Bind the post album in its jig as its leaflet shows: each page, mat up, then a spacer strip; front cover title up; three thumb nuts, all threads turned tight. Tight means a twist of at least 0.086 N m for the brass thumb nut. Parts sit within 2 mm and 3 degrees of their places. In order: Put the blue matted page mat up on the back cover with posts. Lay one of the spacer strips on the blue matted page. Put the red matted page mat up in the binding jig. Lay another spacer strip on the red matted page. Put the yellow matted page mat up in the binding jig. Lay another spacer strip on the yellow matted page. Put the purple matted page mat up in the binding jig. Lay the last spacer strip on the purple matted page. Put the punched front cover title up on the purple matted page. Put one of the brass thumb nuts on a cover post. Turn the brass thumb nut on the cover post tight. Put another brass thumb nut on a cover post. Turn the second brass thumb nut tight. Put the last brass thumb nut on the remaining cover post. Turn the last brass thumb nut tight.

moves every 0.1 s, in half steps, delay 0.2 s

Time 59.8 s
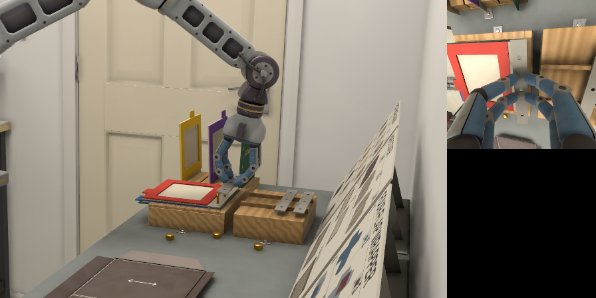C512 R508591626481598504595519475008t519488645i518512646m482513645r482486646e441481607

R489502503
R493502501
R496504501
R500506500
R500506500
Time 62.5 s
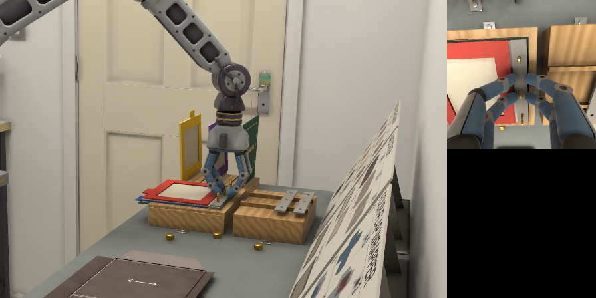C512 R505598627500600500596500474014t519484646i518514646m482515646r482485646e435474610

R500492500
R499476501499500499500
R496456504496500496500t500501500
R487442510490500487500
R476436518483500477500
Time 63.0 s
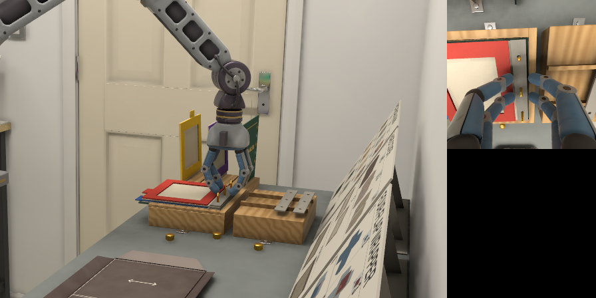C512 R505595627500600499596500474023t519480647i518519646m482519647r482481647e434473610

R466440528483500466500
R459448535489498455500
R455454542507492453500
R449458548527486459500
R445462547542484466500
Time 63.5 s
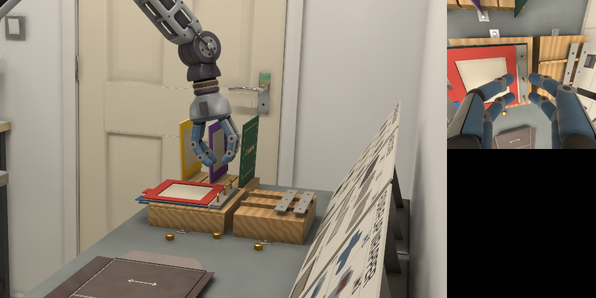C512 R499580632526596488593472475022t519481647i518519646m482519647r482481647e417457615

R443462545552482473500
R449466542558482479500
R458474545559484483500
R463486551561484496500
R469494557559484511500
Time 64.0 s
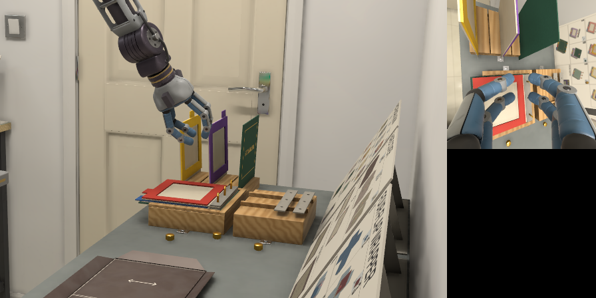C512 R485569646552580528585455473022t519481647i518519646m482519647r482481647e400443608

R473502555554482523500
R473508549545480531500
R479508535532480533500
R487508524520484525500
R496506513511492514500
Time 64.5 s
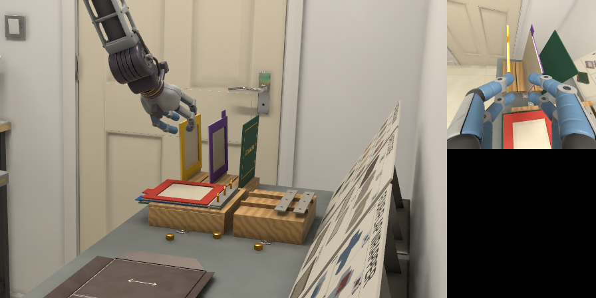C512 R475566662537560571593481468022t519481647i518519646m482519647r482481647e407447605

hold
hold
hold
hold
hold
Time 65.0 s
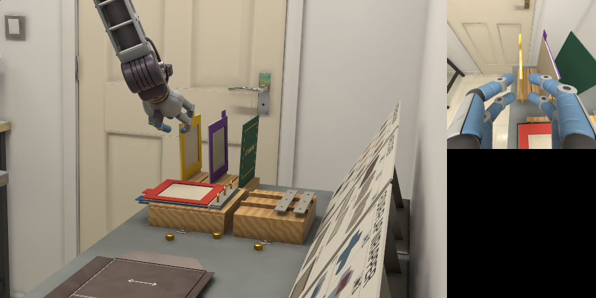C512 R473567666524556579596496474022t519481647i518519646m482519647r482481647e412450605

R504504507t500502500i500499500m500498500r500502500
R507510516
R507518524t500504498i500494498m500494498r500506498
R507522530t500502500i500499500m500498500r500502500
R508520531t500501500
R507518527t500502499i500497499m500496499r500504499
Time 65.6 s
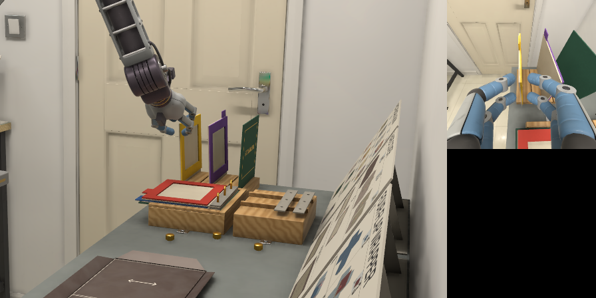C512 R474570670524556579596495474016t519484646i518516646m482516646r482484646e414452607

R506514520t500501500i500500501m500499500r500501500
R506510511i500499500m500498500r500502500
R503504506t500503499i500496498m500495498r500505498
Rt500499500i500499500m500501500r500499500
hold
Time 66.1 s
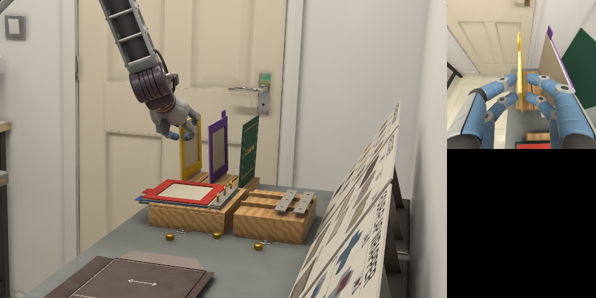C512 R476574675524556579596495474014t519486646i518516646m482514646r482486646e418456611

Rt500498501
Rt500500501m500500501r500500501
Rt500504501i500497501m500497501r500503501
Ri500496500
Rt500505500i500495500m500495500r500505500
Rt500506500i500494500m500495500r500506500
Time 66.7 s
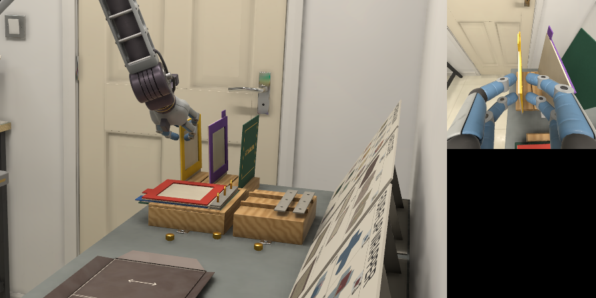C512 R476574675524556579596495474013t519486647i518515646m482514646r482486647e418456612

Rt500506500i500495500m500495500r500506500
Rt500501500i500495500m500499500r500506500
Rt500507496i500490495m500489495r500510495
Rt500518489i500473484m500472484r500526484
Rt500529481i500461471m500460471r500538471
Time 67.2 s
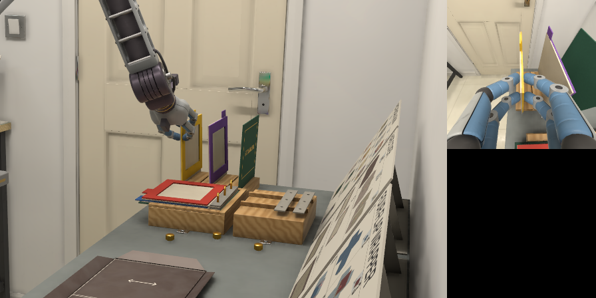C512 R476574675524556579596495474003t519491648i518510648m482510648r482491648e418456611

R500498500t500530480i500459469m500458468r500540469
R499490496
R497478492m500459469
R496458479
R493440465
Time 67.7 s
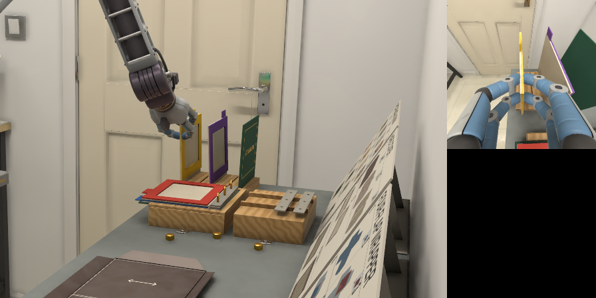C512 R476572675524556579596495474000t519493646i518508646m482508646r482493646e417456611

R487428445
R482430428
R478442407
R473458394
R472472387500498500500
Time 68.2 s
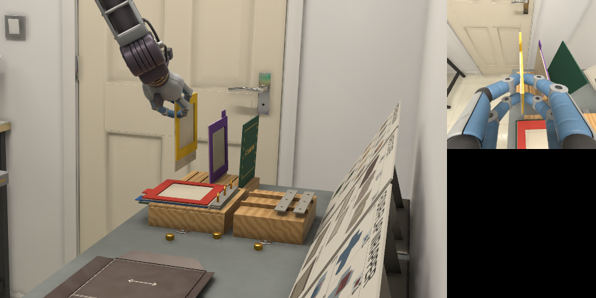C512 R473558663525556579596495473000t519494646i518508646m482508646r482493646e405445602

R473482388500498497500
R480488401497500489500
R487492419496500479500
R500496443493500465500
R513502462490502453500
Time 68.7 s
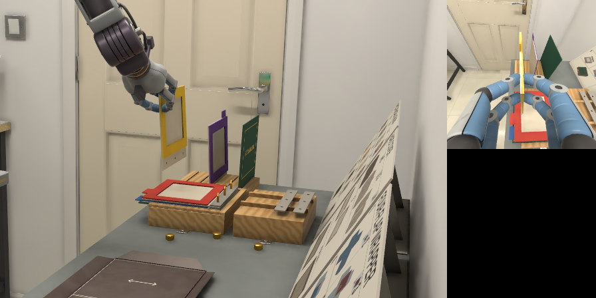C512 R465550633528556578596489474000t519494646i518508646m482508646r482493646e394439588

R518510473489502449500
R523518475487502448500
R527530476487502445500
R530542476487502445500
R525552477487502448500
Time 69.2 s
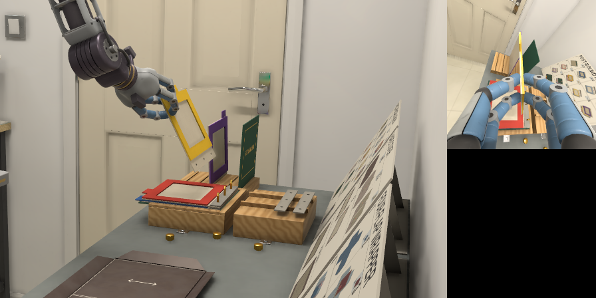C512 R470552623551545573581446476000t519494646i518508646m482508646r482493646e394439584

R517558480487502448500
R500566486489502449500
R482574490489502452500
R467576493489500455500
R462572496489500458500t500528482i500459469
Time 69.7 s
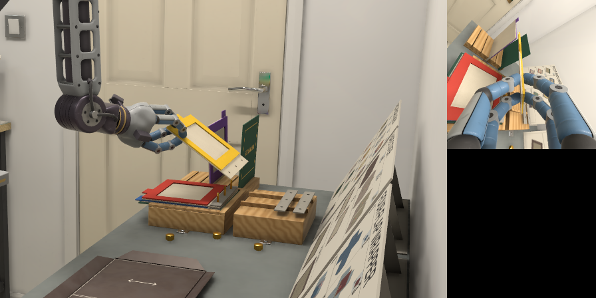C512 R475565618568526569550415483000t519494646i518508646m482508646r482493646e419455577

R460566500492502463500
R465558501494502469500
R475542500496500476500
R484526499496500484500
R493512499
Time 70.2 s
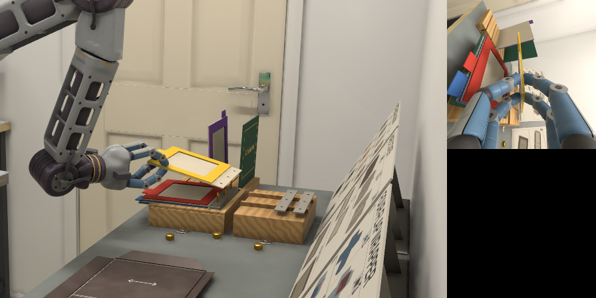C512 R465583617575505566515401491000t519494646i518508646m482508646r482493646e444488571

R499504501500500497500
hold
R500500500
hold
R500506500
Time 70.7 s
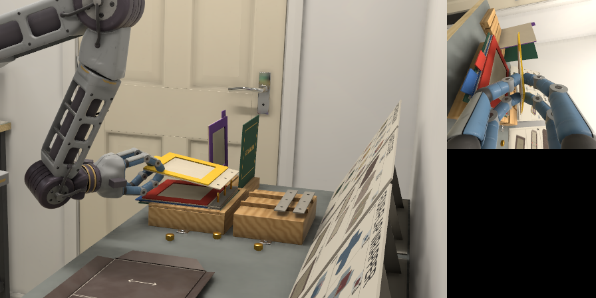C512 R464586617575502566509401493000t519494646i518508646m482508646r482493646e448496569

R500514503
R500518503
R500518503
R501514501501500504500
R503510500501500507500
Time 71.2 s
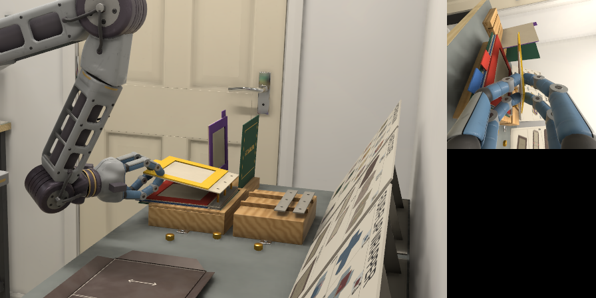C512 R464589618575502566509401493000t519494646i518508646m482508646r482493646e449499569

R501504499503500508500
R503502500504500510500
R504502499501500510500
R503502500501500507500
R503500500501500504500
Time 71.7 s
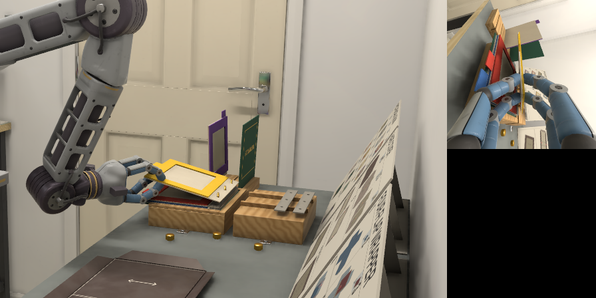C512 R464591618575506566517402490000t519494646i518508646m482508646r482494646e449499570

R503502500
hold
hold
hold
R503502503493498504500t500515492i500476487m500476487r500522488
R504502504484496507500t500499500i500499500m500499500r500501500
